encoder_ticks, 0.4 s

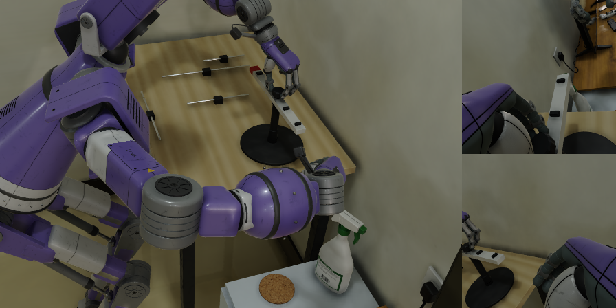R joints -31 114 57 91 157 -51 -17, 531 -206 193, -34 66 -67, 89 46 0, 39, tips 15 20 125, 21 74 126, 4 74 125, -12 75 122. L joints 146 54 -104 114 89 -53 22, 533 121 187, 0 0 -100, -76 65 0, 24, tips 16 -27 124, 24 -65 126, 6 -66 125, -10 -41 57. Torso joints 272. Base. Camera 227 -1075 997, 12 75 -65, 99 -12 5
1699,3346,2695,3082,3834,1468,1859,39,15,20,125,21,74,126,4,74,125,-12,75,122,3714,2666,869,3346,3056,1441,2303,24,16,-27,124,24,-65,126,6,-66,125,-10,-41,57,272,0,0,2048

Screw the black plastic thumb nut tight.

1696,3348,2695,3081,3835,1469,1857,40,15,20,125,21,74,126,4,74,125,-12,74,122,3538,2601,1066,3110,3392,1256,1560,9,16,-51,116,22,-52,121,6,-56,121,-10,-43,56,274,0,0,2048
